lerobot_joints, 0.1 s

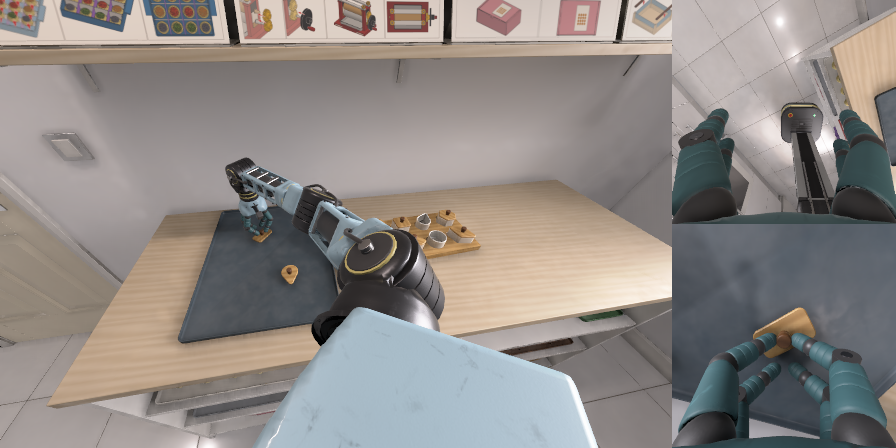R joints 56 47 -34 42 -127 91 110, 534 -536 33, 0 0 -100, 60 80 0, 13, tips 19 -14 131, 19 15 131, -19 13 131, -19 -11 131. L joints 120 31 -106 70 -66 98 -52, 545 190 312, 0 0 -100, 0 -100 0, 112, tips 19 66 131, 19 -66 131, -19 -66 131, -19 66 131. Torso joints 731. Base. Head -70 42. Camera 83 -80 577, 25 -70 -67, -94 -34 0
{"right_j1.pos": 55.6, "right_j2.pos": 47.1, "right_j3.pos": -33.9, "right_j4.pos": 42.1, "right_j5.pos": -126.6, "right_j6.pos": 91.0, "right_j7.pos": 110.1, "right_grip.pos": 12, "right_thumb_x.pos": 18.9, "right_thumb_y.pos": -14.3, "right_thumb_z.pos": 131.1, "right_index_x.pos": 18.6, "right_index_y.pos": 15.1, "right_index_z.pos": 131.0, "right_middle_x.pos": -18.6, "right_middle_y.pos": 12.5, "right_middle_z.pos": 131.1, "right_ring_x.pos": -18.6, "right_ring_y.pos": -11.1, "right_ring_z.pos": 130.7, "left_j1.pos": 120.2, "left_j2.pos": 30.9, "left_j3.pos": -106.3, "left_j4.pos": 70.5, "left_j5.pos": -65.8, "left_j6.pos": 98.5, "left_j7.pos": -52.3, "left_grip.pos": 100, "left_thumb_x.pos": 18.6, "left_thumb_y.pos": 66.1, "left_thumb_z.pos": 131.0, "left_index_x.pos": 18.6, "left_index_y.pos": -66.1, "left_index_z.pos": 131.0, "left_middle_x.pos": -18.6, "left_middle_y.pos": -66.1, "left_middle_z.pos": 131.0, "left_ring_x.pos": -18.6, "left_ring_y.pos": 66.1, "left_ring_z.pos": 131.0, "t1.pos": 730.6, "forward.pos": 0.0, "left.pos": 0.0, "turn_left.pos": 0.0, "pan.pos": -70.2, "tilt.pos": 42.0}

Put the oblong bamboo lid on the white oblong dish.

{"right_j1.pos": 55.6, "right_j2.pos": 47.1, "right_j3.pos": -33.9, "right_j4.pos": 42.1, "right_j5.pos": -126.6, "right_j6.pos": 91.0, "right_j7.pos": 110.1, "right_grip.pos": 0, "right_thumb_x.pos": 18.9, "right_thumb_y.pos": -3.3, "right_thumb_z.pos": 127.1, "right_index_x.pos": 18.6, "right_index_y.pos": -1.0, "right_index_z.pos": 125.0, "right_middle_x.pos": -18.6, "right_middle_y.pos": 0.5, "right_middle_z.pos": 125.0, "right_ring_x.pos": -18.6, "right_ring_y.pos": 1.9, "right_ring_z.pos": 124.7, "left_j1.pos": 120.2, "left_j2.pos": 30.9, "left_j3.pos": -106.3, "left_j4.pos": 70.5, "left_j5.pos": -65.8, "left_j6.pos": 98.5, "left_j7.pos": -52.2, "left_grip.pos": 100, "left_thumb_x.pos": 18.6, "left_thumb_y.pos": 66.1, "left_thumb_z.pos": 131.0, "left_index_x.pos": 18.6, "left_index_y.pos": -66.1, "left_index_z.pos": 131.0, "left_middle_x.pos": -18.6, "left_middle_y.pos": -66.1, "left_middle_z.pos": 131.0, "left_ring_x.pos": -18.6, "left_ring_y.pos": 66.1, "left_ring_z.pos": 131.0, "t1.pos": 730.6, "forward.pos": 0.0, "left.pos": 0.0, "turn_left.pos": 0.0, "pan.pos": -70.2, "tilt.pos": 42.0}
